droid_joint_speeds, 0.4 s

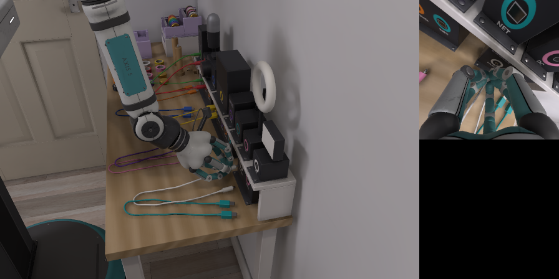R joints 27 68 100 -35 -37 117, 653 -207 59, 73 1 -69, -19 -96 -22, 9, tips 0 -13 144, 11 -4 144, 7 9 143, -7 12 144, -11 -5 144. Torso joints 820. Base. Camera 470 -896 682, 16 78 -60, 97 -22 -2

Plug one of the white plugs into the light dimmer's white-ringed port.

[-0.01, 0.02, -0.04, -0.01, 0.02, 0.02, 1.00, 0.000, 0.000, 0.000, 0.000, 0.000, 0.000, 0.000, 0.000, 0.000, 0.000, 0.000, 0.000, 0.000, 0.000, 0.000, 0.000, 0.000, 0.000, 0.000]
